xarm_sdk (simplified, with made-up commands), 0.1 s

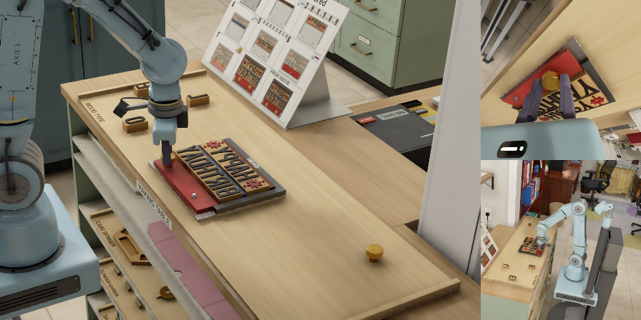R 363 -36 56, 2 -1 -100, 46 89 0, 28. Camera -199 -1320 860, 43 75 -51, 88 -48 3
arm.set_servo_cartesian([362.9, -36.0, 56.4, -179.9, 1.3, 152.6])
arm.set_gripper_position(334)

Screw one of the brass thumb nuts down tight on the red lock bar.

arm.set_servo_cartesian([367.2, -39.3, 56.4, -179.9, 1.3, 128.1])
arm.set_gripper_position(0)
